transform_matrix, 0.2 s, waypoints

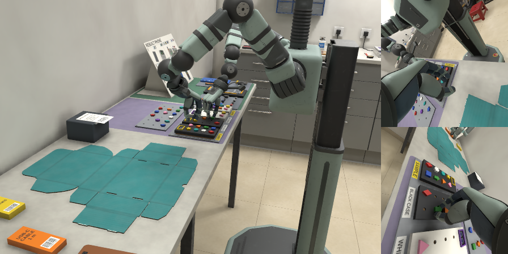R 359 28 38, -1 1 -100, 57 82 1, 5, tips 13 26 105, 13 51 105, 5 37 57, -8 35 50. L 373 286 115, -1 0 -100, 51 86 0, 21, tips 12 -23 105, 20 -56 105, 5 -56 106, -8 -34 55. Base. Camera 48 1477 557, 25 -90 -36, -96 -28 4
right matrix: -0.821 0.571 -0.006 0.359 0.571 0.821 0.011 0.028 0.011 0.005 -1.000 0.038; gripper: 0.005; thumb: 0.013 0.026 0.105; index: 0.013 0.051 0.105; middle: 0.005 0.037 0.057; ring: -0.008 0.035 0.050
left matrix: -0.860 0.511 -0.008 0.373 0.511 0.860 0.001 0.286 0.007 -0.003 -1.000 0.115; gripper: 0.021; thumb: 0.012 -0.023 0.105; index: 0.020 -0.056 0.105; middle: 0.005 -0.056 0.106; ring: -0.008 -0.034 0.055
base: 0.000 0.000 0.000

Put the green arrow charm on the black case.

right matrix: -0.821 0.571 -0.006 0.359 0.571 0.821 0.011 0.028 0.011 0.005 -1.000 0.036; gripper: 0.000; thumb: 0.013 0.032 0.103; index: 0.014 0.046 0.105
left matrix: -0.864 0.504 -0.008 0.373 0.504 0.864 0.001 0.286 0.008 -0.003 -1.000 0.115; middle: 0.005 -0.057 0.105
